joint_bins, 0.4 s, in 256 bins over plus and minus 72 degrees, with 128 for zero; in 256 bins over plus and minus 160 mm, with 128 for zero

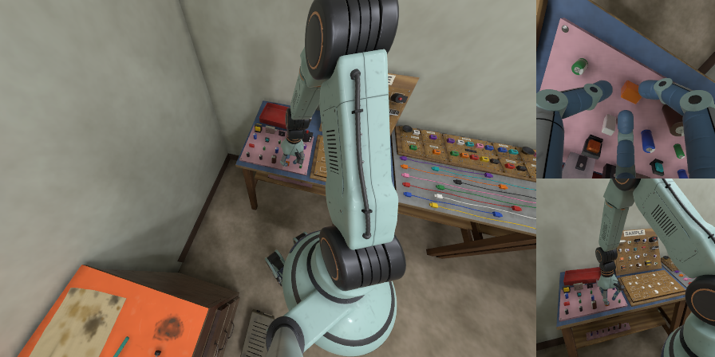R joints 22 34 117 8 22 -72, 381 -162 39, 0 0 -100, 73 69 0, 32, tips 0 -24 146, 21 12 147, -20 12 146. Torso joints 268. Base. Head -32 61. Camera 28 175 728, 41 -26 -87, -53 -85 0

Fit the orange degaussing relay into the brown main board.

128 133 127 129 124 127 57 128 128 128 128 128 128 128 128 128 128 128 128 128 128 128
